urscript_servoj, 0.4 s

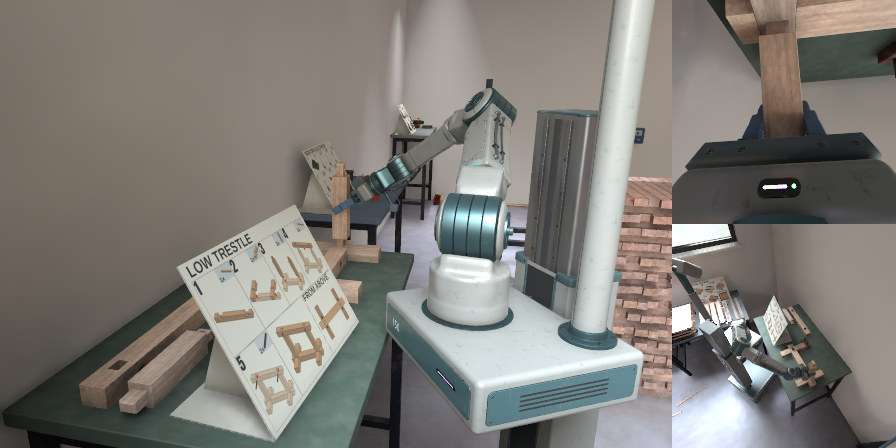R joints 130 59 47 85 27 32 -97, 101 -674 158, 70 -43 -57, 52 86 0, 45. Torso joints 507. Base. Camera 541 771 526, -27 -92 -27, -96 29 0
servoj([2.2688, 1.0295, 0.8288, 1.4859, 0.4696, 0.5578, -1.6958])
rq_move(151)
set_torso([0.507])
set_base([0.000, 0.000, 0.0000])

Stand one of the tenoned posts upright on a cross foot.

servoj([2.2670, 1.0464, 0.8255, 1.4841, 0.4685, 0.5548, -1.7006])
rq_move(175)
set_base([0.000, 0.000, 0.0006])
